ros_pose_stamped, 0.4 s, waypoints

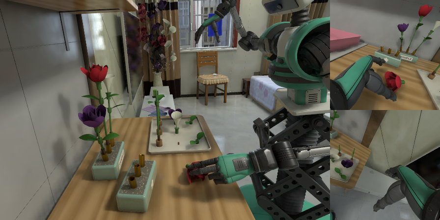R 402 -279 415, 0 0 -100, 100 0 0, 96, tips 15 -12 123, 21 106 124, 4 106 125, -13 107 122, -28 104 102. L 397 407 68, 66 -48 -58, -70 -67 -23, 96, tips 15 11 123, 24 -105 124, 6 -105 126, -10 -40 66, -22 -39 59. Base. Camera 403 986 472, 19 -92 -34, -98 -18 -4
right_pose: {position: {x: 0.4023, y: -0.2794, z: 0.4153}, orientation: {x: -0.707, y: -0.707, z: -0.001, w: 0.001}}
right_gripper: {position: 0.0960}
right_thumb: {thumb_x: 0.0149, thumb_y: -0.0120, thumb_z: 0.1231}
right_index: {index_x: 0.0211, index_y: 0.1056, index_z: 0.1242}
right_middle: {middle_x: 0.0039, middle_y: 0.1063, middle_z: 0.1253}
right_ring: {ring_x: -0.0125, ring_y: 0.1067, ring_z: 0.1216}
right_little: {little_x: -0.0281, little_y: 0.1044, little_z: 0.1022}
left_pose: {position: {x: 0.3974, y: 0.4068, z: 0.0680}, orientation: {x: 0.795, y: -0.398, z: 0.452, w: 0.078}}
left_gripper: {position: 0.0960}
left_thumb: {thumb_x: 0.0150, thumb_y: 0.0114, thumb_z: 0.1233}
left_index: {index_x: 0.0239, index_y: -0.1054, index_z: 0.1244}
left_middle: {middle_x: 0.0061, middle_y: -0.1054, middle_z: 0.1255}
left_ring: {ring_x: -0.0100, ring_y: -0.0401, ring_z: 0.0657}
left_little: {little_x: -0.0216, little_y: -0.0387, little_z: 0.0595}
base: {forward: 0.0000, left: 0.0000, turn_left: 0.000}

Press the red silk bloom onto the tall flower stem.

right_pose: {position: {x: 0.4024, y: -0.2795, z: 0.4152}, orientation: {x: -0.707, y: -0.707, z: -0.001, w: 0.001}}
left_pose: {position: {x: 0.4026, y: 0.4014, z: 0.0614}, orientation: {x: 0.802, y: -0.389, z: 0.446, w: 0.075}}
left_thumb: {thumb_x: 0.0150, thumb_y: 0.0114, thumb_z: 0.1234}
left_index: {index_x: 0.0240, index_y: -0.1058, index_z: 0.1245}
left_middle: {middle_x: 0.0060, middle_y: -0.1056, middle_z: 0.1255}
left_ring: {ring_x: -0.0101, ring_y: -0.0404, ring_z: 0.0654}
left_little: {little_x: -0.0211, little_y: -0.0393, little_z: 0.0591}
base: {forward: -0.0001, left: -0.0001, turn_left: 0.000}
